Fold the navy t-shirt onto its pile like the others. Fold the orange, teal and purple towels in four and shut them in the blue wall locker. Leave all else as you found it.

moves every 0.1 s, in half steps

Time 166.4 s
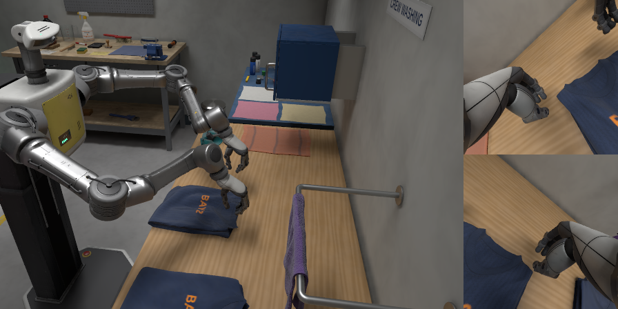C530 R503709506487599502598513487022t516533633i525571635m507572635r489572631e413659452 L504707568488599504405488527018t516467634i525433635m506433635r489432631e437637646

R495498546500488494500t499495501i500500501 L437494528499506498500t500500501i500501500
R495500544501488496500 L438496524499506498500t500498500i500502500m500501500e478496546
R495498544501486496500 L439496522499506496500t500493498i499504499m500503499e476496546
R495498546500486494500t500499500 L437498519499506496500t500500499i500499500m500501500e478502540
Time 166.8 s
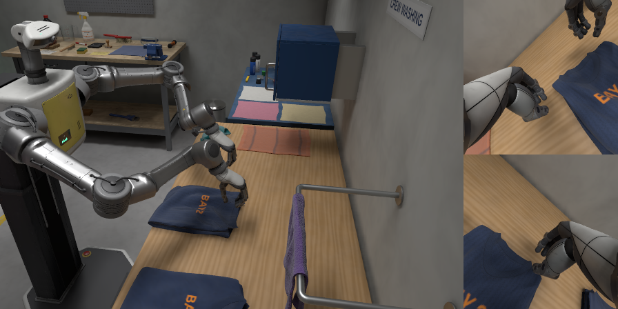C530 R503709516491600501600509497024t515530634i525571636m507571635r489572631e415660456 L491707573492600503405492532010t517462633i524437635m506435635r489433631e431636658

R493498544500486494500 L436498515499506498500t500502500m500499500e479502536
R493498544500488494500 L439498512499506498500e480502532
R493498544500488494500 L440500508499506496500e481508528
R495500546501486496500 L438502501e484512521
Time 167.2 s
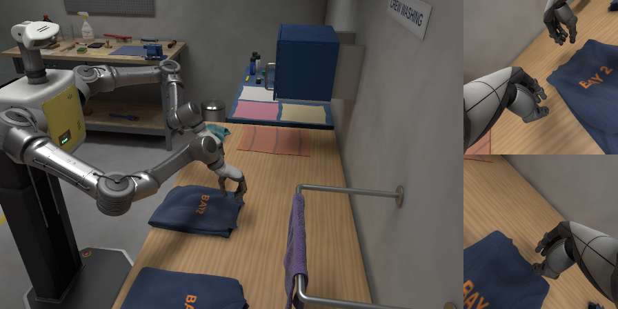C530 R502709526495600499600505507024t515530634i525571636m507571635r489572631e416661460 L479707576496600502407495535016t516465634i525433635m506433635r489433631e426637666

R494504548501486496500 L433506496499502498500e488510516
R493508552501486496500 L431510487e492520508
R493512554501486496500 L427516480498500500500e496530499
R493518554502486499500 L426522473e500538492
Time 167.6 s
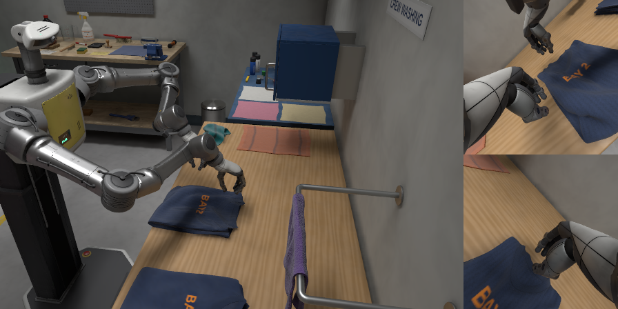C530 R501712538497600499598503517024t515530634i525571636m507571635r489572631e418662466 L464709573497600501407497536016t516465634i525433635m506433635r489433631e424641668

R491522551502488499500 L429528472500500498500e504542484
R492526548501488496500 L434532469500500498500e507542479
R494528542501486496500 L441534471499500498500
R494530532501486496500 L454536476
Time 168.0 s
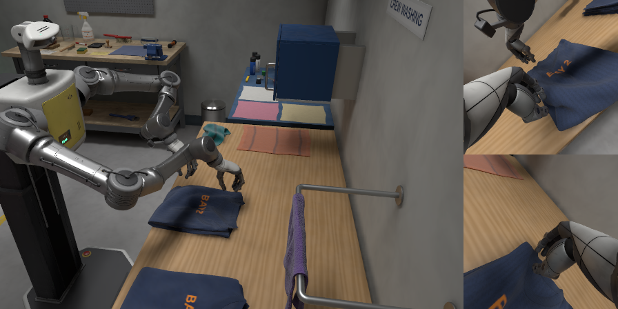C530 R501718548499600499596501527024t515530634i525571636m507571635r489572631e419666472 L451717567499600500407499536016t516465634i525433635m506433635r489433631e424651665

R495534521501488496500 L467538483500500498500
R496540509500492498500 L482544491
R498546501500494498500 L493548494
R498550500 L497552497
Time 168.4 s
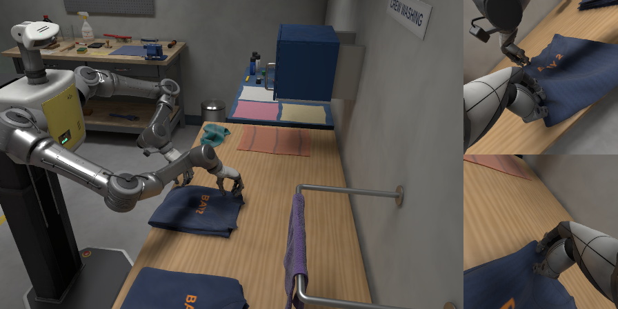C530 R500727550500600499595500533024t515530634i525571636m507571635r489572631e417670475 L448727565500600500407500536016t516465634i525433635m506433635r489433631e423660662

R497548497e493520513 L498550500e491528496
R496536499 L498538500e495518497
R497522497 L498522500
R496512499 L498510500
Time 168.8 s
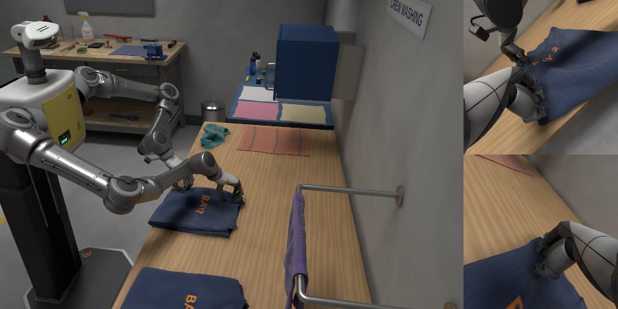C530 R500734550501600500594499533024t515530634i525571636m507571635r489572631e416673476 L448734566500600500407500536016t516465634i525433635m506433635r489433631e421664662

hold
R499506498i500501500
Lt500501501
Rt500500501 Lm500501501
Ri500501500m500501501
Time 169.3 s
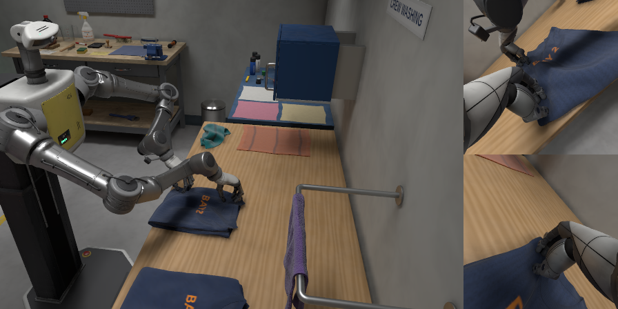C530 R500734550501600500594499533025t515530634i525571635m507571635r489572631e416674477 L448734565500600500407500536016t516465634i525433635m506433635r489433631e421665662

Rt500501501
Rt500501500 Lt500502500m500499500r500499500
L498498500t499506500i500495500m500495500r500496500
Ri500501500 L498494500t498511500i500491501m500490500r500492500
L500486500t498515499i500486500m500485499r500490500
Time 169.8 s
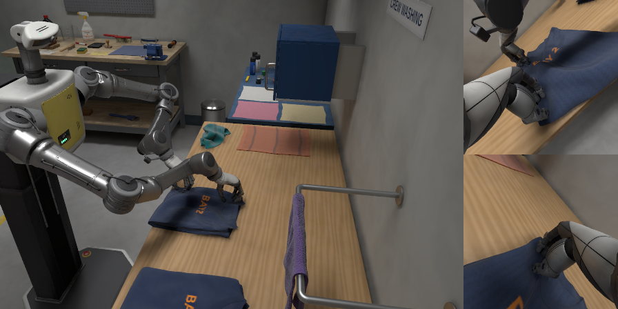C530 R500734550501600500594500533024t515530635i525571635m507571635r489572631e416673477 L448733566500600500407500536028t515472634i525428636m506427635r489427631e421664662

L500478498501500502500t498514499i501486500m500486499r500492500
L499474498501500504500i500489499m500492499
L499474498t500499500i500499500m500501500
Rm499501500 L498478500501500504500t501496501i500504500m500504501
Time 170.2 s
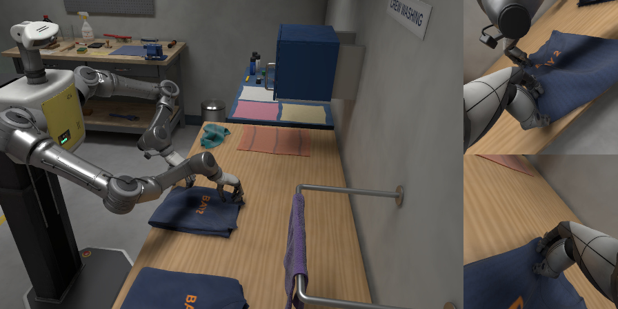C530 R500734550501600500594500533025t515530635i525571635m507571635r489572631e416673477 L448728565498600501407498536047t513481634i525417635m506419635r489421631e423661662

L496484501502498507500
Rt500501499 L487490503502498507500i500503500
L476494504504496507500t500499500m500501500
Rm501501501 L469494507504496509500e505490497
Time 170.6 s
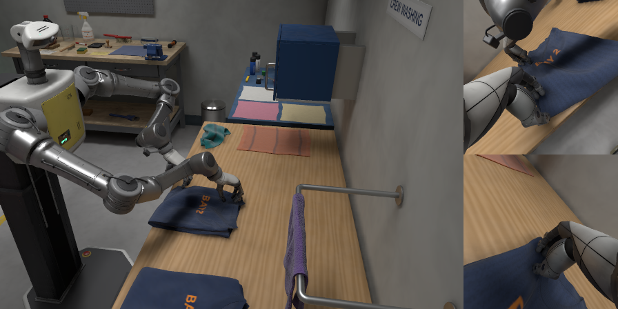C530 R500734550501600499594500533025t515530634i525571635m506571635r489572631e416673477 L444726567492600503406492533040t514478634i525421635m506421635r489421631e423659662

L469496507504496509500e504490499
Rt500502500i499500500r500497500 L478498505502496507500
Rt500507499i500497500m500499500r500495500 L489502501503496505500
Ri500497499 L496510501
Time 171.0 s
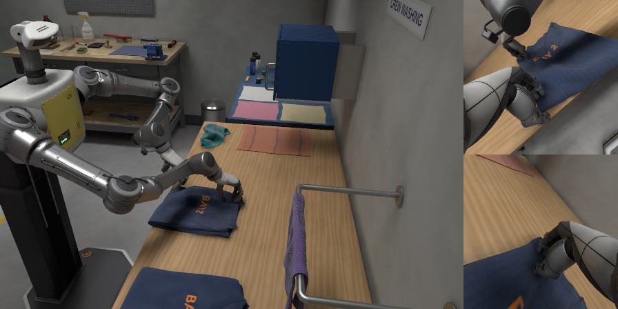C530 R500734550501600499594499533022t515532634i525570635m507570635r489568631e416673477 L440726568487599504406487530040t514477634i525421635m506421635r489421631e424658662

Rt500506499r500497500 L498518500
Rt500503500i500498500m500499500r500498500 L498524500
Rt500501500i500500501 L498526500
L498520500
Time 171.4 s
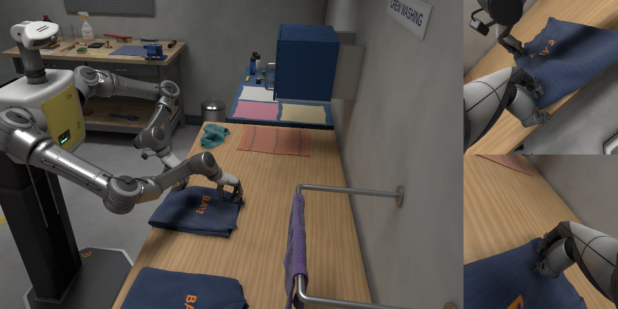C530 R500734550501600499594499533020t516533634i525569635m506570635r489566631e416674477 L440732568487599505406486530040t514477634i525421635m506421635r489421631e423661661

Rr500498500 L500512498
Rt500501500
hold
Rt500500501 L498500500500500502500
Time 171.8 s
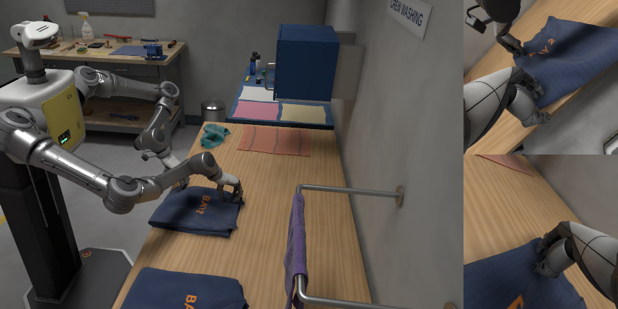C530 R500734550501600500594499533020t516532634i525569635m506570635r489564631e416674477 L440733568487599504406487530039t514477634i525422635m506422635r489421631e423662661

hold
L498500500500500500500m500499500
Rm500499500r500499500
Rt500501499i500499500 Li500499501
Rm500498500
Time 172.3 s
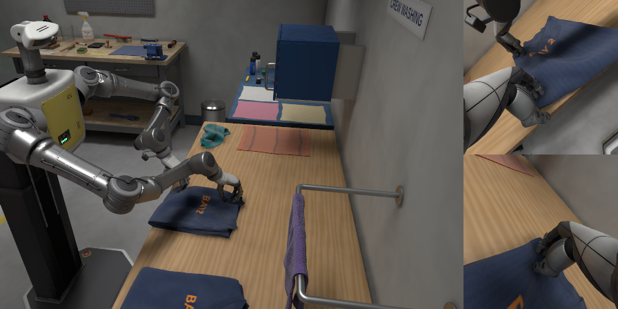C530 R500734550501600500594499533020t516532634i525568635m506569635r489563631e416673477 L440733568487599504406486531040t514477634i525422636m506421635r489421631e422662661

Rr500499500
Rt500501500
L500500498i500499500
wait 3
Li500499500
Lm501499501
hold
Li500498500
L498500500i500498499
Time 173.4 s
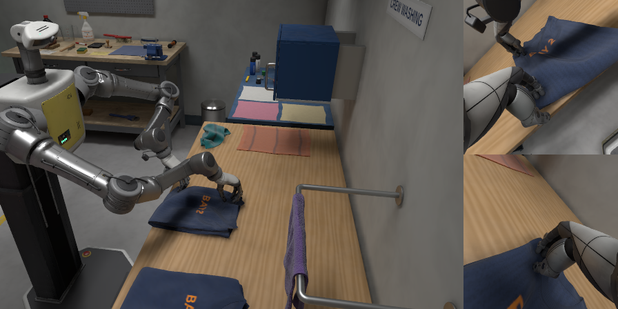C530 R500734550501600500594499533019t516532634i525568635m506568635r489563631e416673477 L440733568487599504406486531040t514477634i525422635m507421636r489421631e422662661

L496500499m500499500
L494500499
R499506498 L490500500m499499500
L485500502i500500501m499500500
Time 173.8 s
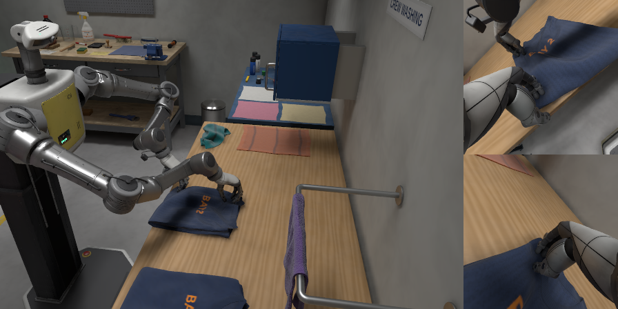C530 R501734550501600500594499533019t515532634i525568635m506568635r489563631e416673477 L439733568487599504406486531041t514477634i525420635m507420636r489421631e422663661

R500506498 L483500502
L483502502
R501506496 L483502502m500501500
R501506496 L483500504i500502500e500498502
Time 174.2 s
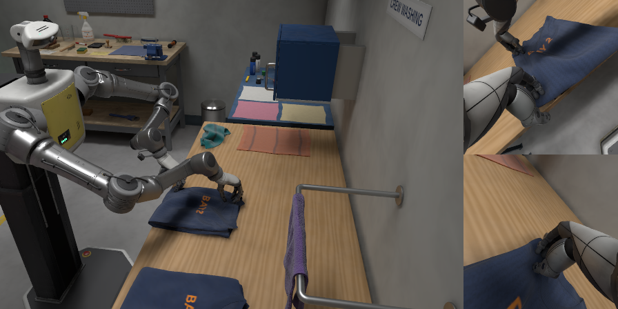C530 R501734550500600500594500533019t515531634i525567635m506567635r489563631e416673477 L436733569487599504406487531041t514477634i525419636m506420636r489421631e421664662

R503506497 L481502503
L483502502m500501500
L485500500i500502500
R501506496 L489500501m500501500
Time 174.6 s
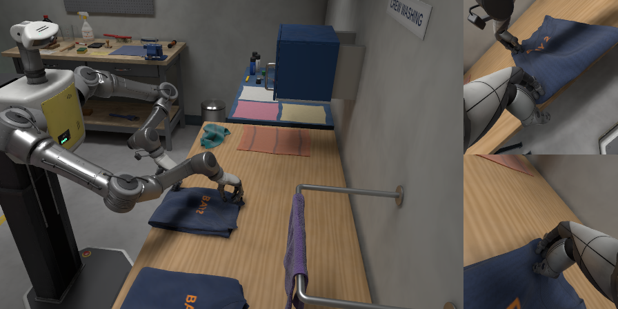C530 R501734550500600500594500533020t515531634i525566635m506567635r489563631e416673478 L432733569487599504406487531040t514477634i525421636m506421636r489421631e421664663

hold
hold
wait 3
L500502498i500502499m501500499
hold
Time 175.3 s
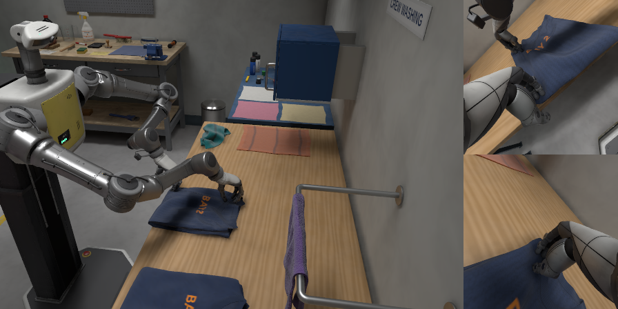C530 R502734550500600499594500533020t515530634i525566635m506567635r489563631e416673478 L433733570487599504406486531039t514477634i525422635m507422635r489421631e420665663

hold
L499500498
Li499500500
hold
Lm499500501
hold
Li501500501
Lm500499501
hold
Lm500499500
Li500499500
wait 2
Li500500499
R501504496m500501501
